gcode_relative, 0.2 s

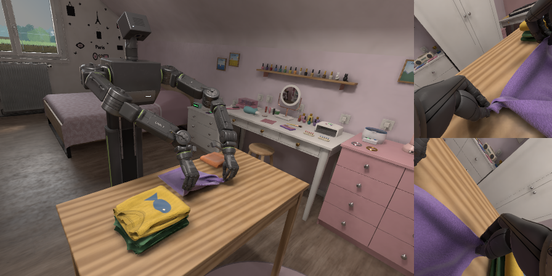R 655 -42 853, 0 -17 -99, 100 0 0, 0, tips 10 29 105, 14 42 105, 3 42 108, -11 39 102, -24 40 92. L 666 160 828, -6 -25 -97, -97 26 0, 1, tips 8 -29 105, 16 -41 105, 4 -44 107, -11 -39 102, -24 -41 92. Base. Camera 1243 -529 1387, -67 64 -37, 66 74 8

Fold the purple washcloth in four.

T1 G91 G1 X0.0 Y0.0 Z0.0 A0.0 B0.0 C0.0 S0.5
T2 G91 G1 X0.0 Y0.0 Z0.0 A0.0 B0.0 C0.0 S12.8
T2 M100 (thumb) -0.9 23.1 5.0
T2 M100 (index) 0.5 -21.9 4.0
T2 M100 (middle) -0.2 -17.0 2.9
T2 M100 (ring) -1.0 -12.5 -0.1
T2 M100 (little) 0.8 -14.5 0.1
